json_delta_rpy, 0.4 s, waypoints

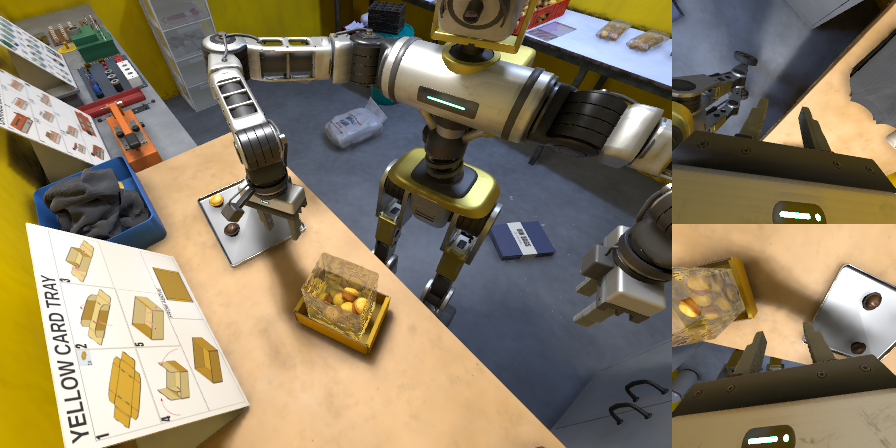R 429 -166 168, 0 0 -100, 23 -97 0, 52. L 287 341 212, 0 0 -100, 99 16 0, 44. Base. Camera 669 180 689, -47 -40 -79, -60 80 -4

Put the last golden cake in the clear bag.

{"right": {"position": {"x": -14.7, "y": -146.1, "z": -40.1}, "rotation": {"roll": -0.1, "pitch": 0.5, "yaw": 5.2}}, "left": {"position": {"x": 0.1, "y": 0.2, "z": -0.1}}}
